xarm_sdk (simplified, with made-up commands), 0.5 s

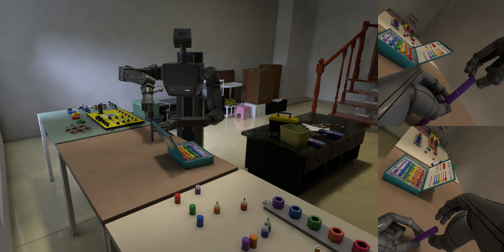R 638 17 150, 6 5 -100, 90 42 8, 26, tips 13 20 104, 20 58 105, 5 58 105, -8 34 56, -18 33 50. L 633 23 77, 72 -69 1, -69 -72 -4, 7, tips 12 -28 105, 19 -47 106, 5 -47 105, -9 -36 47, -18 -35 43. Base. Camera 1815 609 517, -90 -29 -31, -31 95 0
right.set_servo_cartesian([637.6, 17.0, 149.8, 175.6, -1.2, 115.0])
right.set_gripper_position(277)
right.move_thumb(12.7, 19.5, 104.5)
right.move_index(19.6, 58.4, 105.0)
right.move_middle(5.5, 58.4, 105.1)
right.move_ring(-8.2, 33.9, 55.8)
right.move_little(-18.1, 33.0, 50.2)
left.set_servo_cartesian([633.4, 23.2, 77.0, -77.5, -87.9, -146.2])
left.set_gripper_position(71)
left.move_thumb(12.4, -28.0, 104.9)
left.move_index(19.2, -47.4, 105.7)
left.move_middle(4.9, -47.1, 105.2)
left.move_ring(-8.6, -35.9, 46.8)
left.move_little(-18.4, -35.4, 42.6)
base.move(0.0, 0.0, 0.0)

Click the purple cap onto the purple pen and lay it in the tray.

right.set_servo_cartesian([655.2, 25.6, 157.2, 181.2, 0.1, 115.4])
right.set_gripper_position(279)
right.move_thumb(12.8, 19.7, 104.4)
right.move_index(19.6, 59.2, 105.0)
right.move_middle(5.4, 59.1, 105.2)
right.move_ring(-8.2, 33.4, 55.8)
right.move_little(-17.9, 33.1, 49.7)
left.set_servo_cartesian([633.5, 23.6, 76.9, -77.3, -87.9, -146.4])
left.set_gripper_position(0)
left.move_thumb(14.4, -44.0, 99.9)
left.move_index(18.2, -39.7, 102.8)
left.move_middle(4.3, -39.5, 102.3)
left.move_ring(-8.9, -35.3, 46.7)
left.move_little(-18.1, -35.3, 42.5)
base.move(-0.1, -0.1, 0.0)
